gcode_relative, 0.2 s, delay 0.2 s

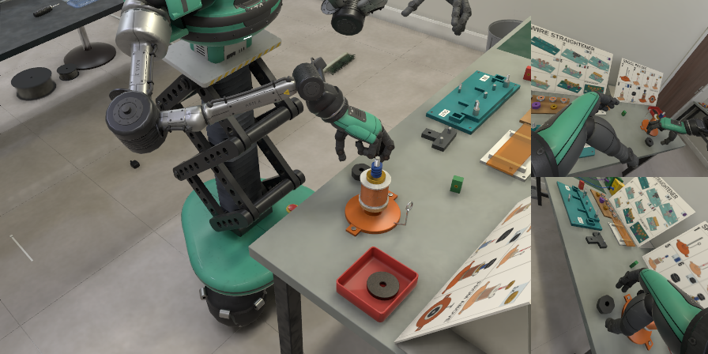R 510 -89 65, 0 2 -100, 76 65 1, 60, tips 15 9 124, 24 84 125, 6 85 126, -10 40 66, -21 39 59. L 465 203 245, 6 -87 -49, -100 -5 -4, 96, tips 15 12 123, 21 -106 124, 4 -106 125, -13 -107 122, -28 -104 102. Camera 995 -793 779, -55 49 -67, 71 70 -7

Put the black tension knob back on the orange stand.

T1 G91 G1 X0.0 Y0.0 Z0.0 A0.1 B0.0 C0.2 S60.5
